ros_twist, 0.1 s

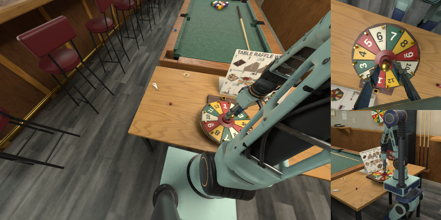R 350 -133 140, 0 0 -100, -53 85 -1, 44. Base. Camera -14 151 659, 50 12 -86, 24 -97 0

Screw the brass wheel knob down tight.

twist: {linear: {x: 0.000, y: 0.000, z: 0.000}, angular: {x: -0.01, y: 0.04, z: 1.74}}
gripper: {position: 0.044}
cmd_vel: {linear: {x: 0.000, y: 0.000}, angular: {z: 0.00}}
